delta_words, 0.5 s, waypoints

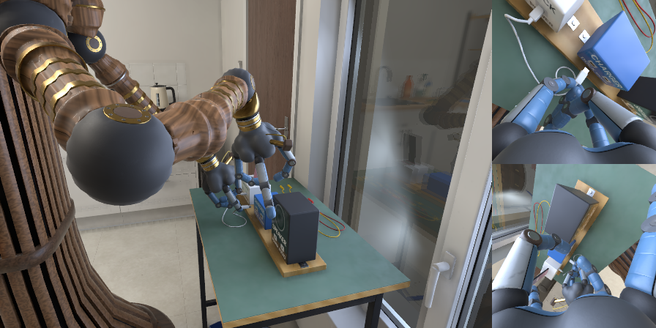R 65 327 781, 30 93 22, -95 29 8, 24, tips 0 -22 163, 146 0 157, 0 22 163, -146 0 158. L -32 500 972, 45 89 12, 85 -46 24, 0, tips 0 -33 117, 10 1 179, 0 6 155, -10 2 180. Base. Camera 1369, 0 33 94, 100 0 0

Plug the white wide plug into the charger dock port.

R right 17 down 10 away 12 tipaway 11 cw 34 tipleft 9 close 1i500500501m500500500r501500500 L right 10 down 11 tipaway 0t500499505i484499490m500510492r514501492 B500500500
